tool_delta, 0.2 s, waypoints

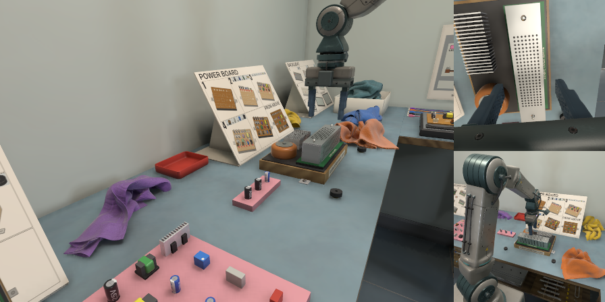R 263 157 690, 0 100 0, 82 0 -58, 66. Base. Camera 1105, -1 35 94, 100 4 0

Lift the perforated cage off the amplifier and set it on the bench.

R499500513 B500500500
